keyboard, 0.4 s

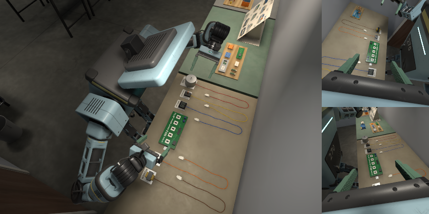R -42 753 237, 48 55 69, 86 -12 -50, 110. L 188 698 594, -38 69 -61, -90 -12 43, 89. Base. Camera 1081, -2 87 49, 100 3 0

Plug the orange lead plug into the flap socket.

L> d6 f39 s20 i13 q9 j4 x49
